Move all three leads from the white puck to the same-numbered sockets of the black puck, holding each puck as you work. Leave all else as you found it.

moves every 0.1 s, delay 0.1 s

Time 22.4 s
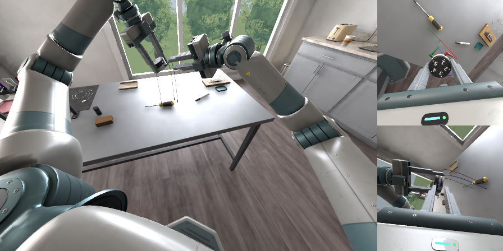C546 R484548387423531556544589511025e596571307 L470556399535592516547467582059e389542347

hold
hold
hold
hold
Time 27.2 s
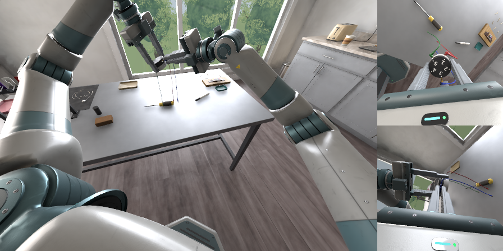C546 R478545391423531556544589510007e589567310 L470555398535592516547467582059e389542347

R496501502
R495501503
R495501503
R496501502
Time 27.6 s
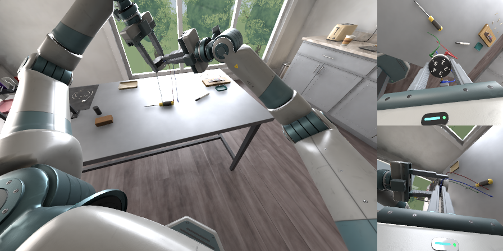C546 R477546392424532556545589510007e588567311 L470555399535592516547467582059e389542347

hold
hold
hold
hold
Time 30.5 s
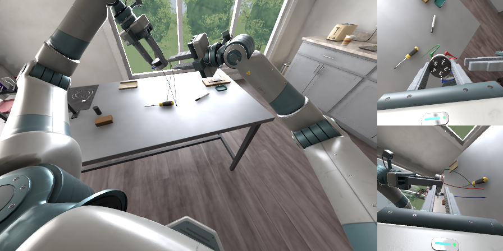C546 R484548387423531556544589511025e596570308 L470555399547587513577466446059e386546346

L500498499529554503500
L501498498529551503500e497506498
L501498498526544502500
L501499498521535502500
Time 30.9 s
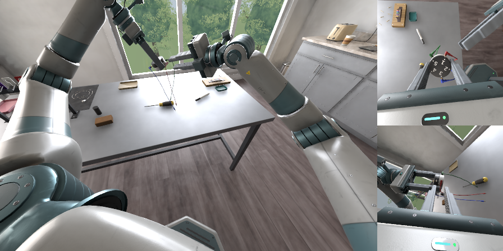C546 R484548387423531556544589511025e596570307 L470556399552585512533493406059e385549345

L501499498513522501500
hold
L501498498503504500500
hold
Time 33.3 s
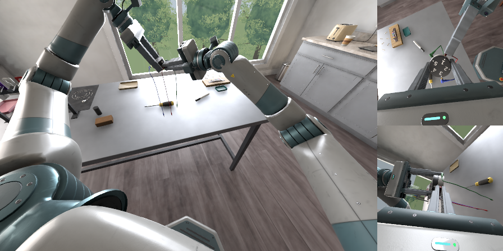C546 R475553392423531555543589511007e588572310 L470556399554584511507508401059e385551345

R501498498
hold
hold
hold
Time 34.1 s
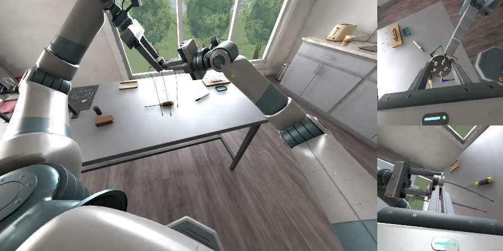C546 R476552392423531555543590511007e588572310 L470556399554584511507508401059e385551345

R511494490
R513492489
R510489489
R505487491
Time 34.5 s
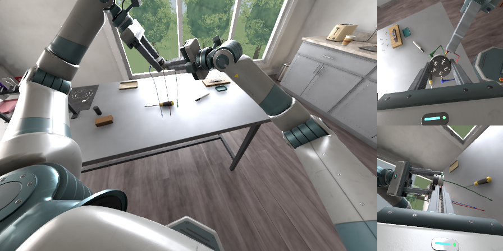C546 R478551390423531556543590511007e590572309 L470556399554583511507508401059e385551345

R497488495
R494489497 L500499499
R493493499
R494496500
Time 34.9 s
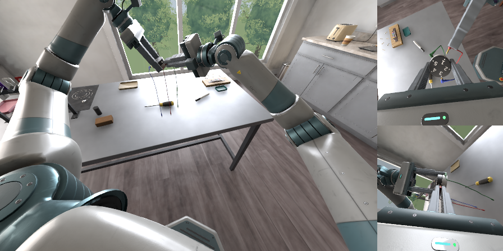C546 R478548389423531555543590511007e591569309 L470556399554584511507508401059e385551345

hold
hold
hold
hold
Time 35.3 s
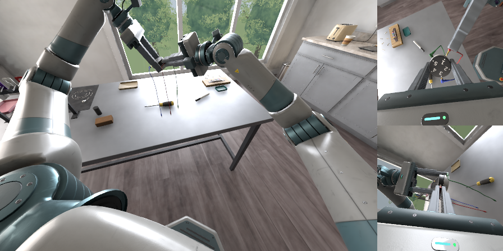C546 R476547389423531555543590511007e589569310 L470556399554584511507508401059e385551345

hold
R499499500
R498500501
R496501502
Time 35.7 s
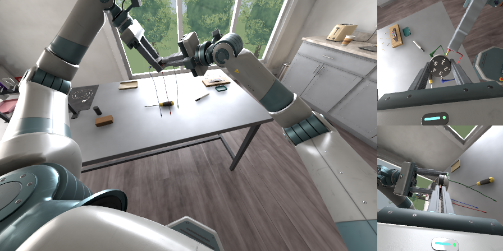C546 R476547390423531555543590511007e589569310 L470556399554584511507508401059e385551345

R495502503
R494502503
R494501503
hold
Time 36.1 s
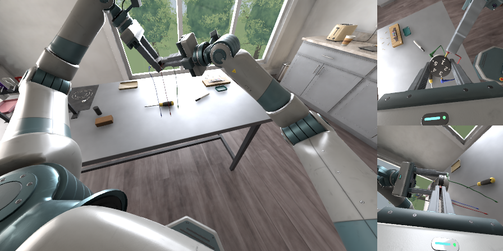C546 R475548391423531555543590511007e588569311 L469556399554584511507508401059e385551345

R497500501
hold
hold
hold
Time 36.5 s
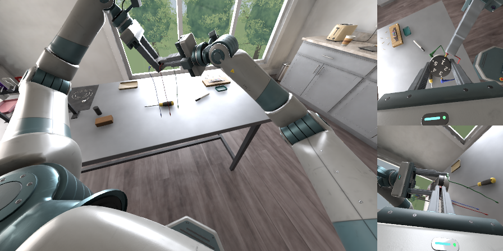C546 R474548391423531555543590511007e587569311 L469556399554584511507508401059e385551345

hold
hold
R498500500e495503501
Re493503502
R497500500
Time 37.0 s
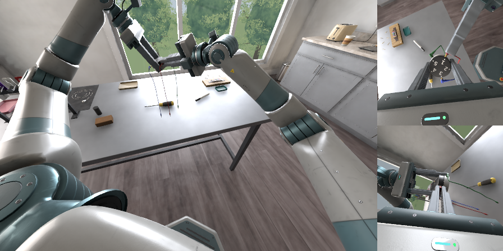C546 R474548392423531555543590511007e587569311 L469556399554584511507508401059e384550345

hold
R498500500500501500518
hold
hold
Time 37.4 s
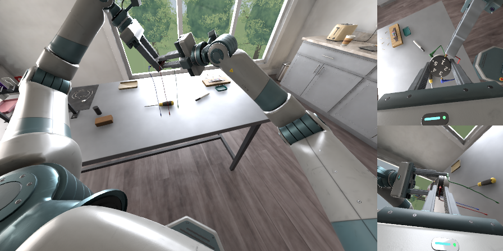C546 R473548392423531556543590510025e586569311 L470556399554584511507508401059e385550345

hold
R502498497
R508496493 L501498498502503501500
R515493489 L501498498505509502500
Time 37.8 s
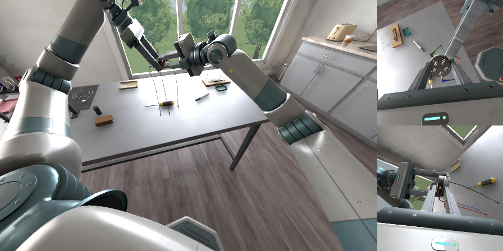C546 R473548392423531556543590510025e585569311 L470555399554584511507508401059e385550345

R523493486 L501498498511521504500
R527495485 L501498498517533506500
R526499489 L500499498522544507500
R521502492500499500500 L500499499525551508500e514499509
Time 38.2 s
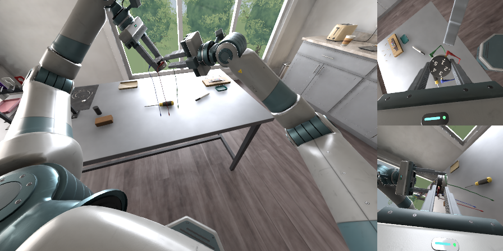C546 R480547388423531556543589510025e591569309 L470555399553585508482521404059e386550346

R513503496 L500499499526555507500
L500499499526555506500e513493508
L500499498522548505500e509491505
L500498498518539504500
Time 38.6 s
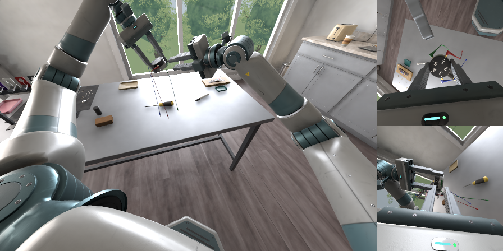C546 R484549387423531556543589510025e596571307 L470556399549587502431540439059e390551349

L501498498511524502500
hold
L501499498502504500500
hold
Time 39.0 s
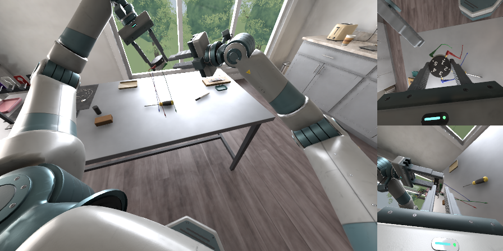C546 R484547387423531556543589510025e596570308 L470555399547588500417544466059e392547349

hold
hold
hold
hold
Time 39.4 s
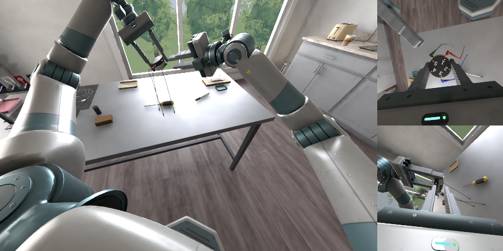C546 R484547387423531556543589510025e596570308 L470555399548588500417545466059e392547349

hold
R496501501500500500497 L500498498500501500500
R491504503
R486507506
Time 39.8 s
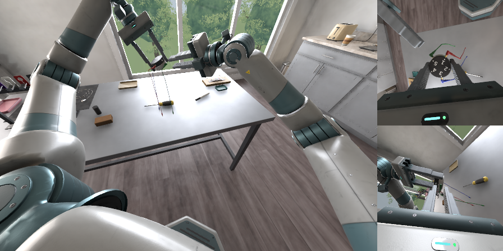C546 R484547388423531555543589510022e595570308 L470555399547588500417545467059e392547349

R484508508
R484507508
R485506508
R489504506
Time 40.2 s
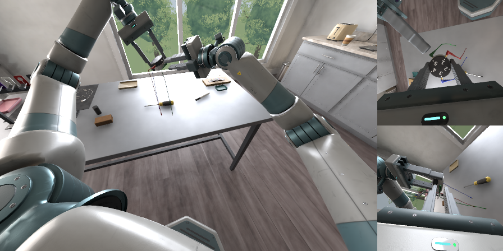C546 R478550391423531555543589510022e591571309 L470555399548588499417545467059e392547349

R491502504
R496501502
hold
R500499499
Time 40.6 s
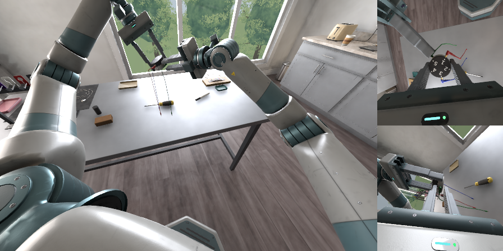C546 R476551393423531555544589510022e588571310 L470555399548588499417545467059e392547349

hold
R500498498501500500479
hold
hold
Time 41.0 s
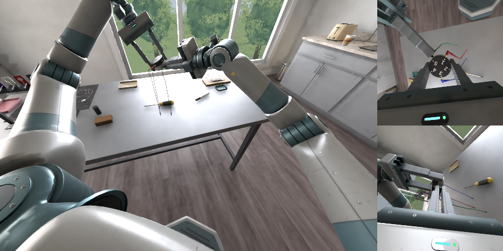C546 R475551393423531556544589511007e588571310 L470555399548588499417545467059e392547349

hold
hold
hold
hold
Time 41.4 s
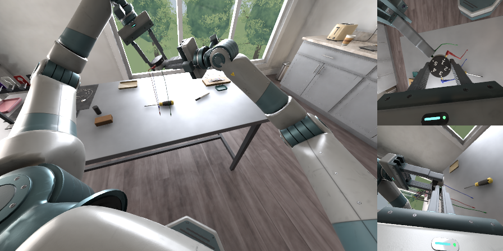C546 R475551393423531556544589511007e588571310 L470555399548588499417545467059e392547349

R504497496
R507496493
R511494491
R513492489
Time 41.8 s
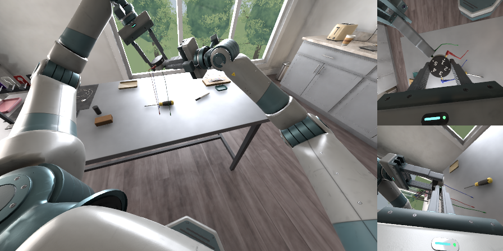C546 R476551392423531556544589511007e588571310 L470555398548588499417545467059e392547349

R511489489
R505487492
R498488496
R494489499
